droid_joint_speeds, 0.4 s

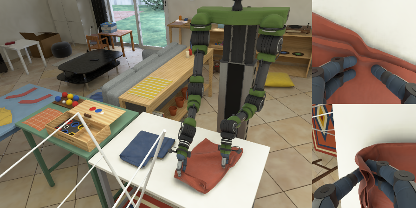R joints -17 39 44 -24 -16 -154, 821 -22 849, 46 8 -88, -87 -15 -47, 0, tips 0 -5 145, 12 10 148, -12 11 148. L joints -10 11 89 -15 -62 -158, 601 153 803, 0 0 -100, 99 17 0, 22, tips 0 20 144, 12 -19 145, -12 -20 146. Torso joints 623. Base. Camera 1599 426 1852, -69 -50 -52, -53 84 -9

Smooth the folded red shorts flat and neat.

[0.00, 0.00, 0.00, 0.00, 0.00, 0.00, 1.00, 0.000, 0.000, 0.000, 0.000, 0.000, 0.000, 0.000, 0.000, 0.000, 0.00, 0.00, -0.01, 0.00, 0.01, 0.00, 0.94, 0.000, 0.000, 0.006, 0.000, 0.003, 0.005, 0.000, 0.004, 0.002, 0.000, 0.000, 0.000, 0.000]
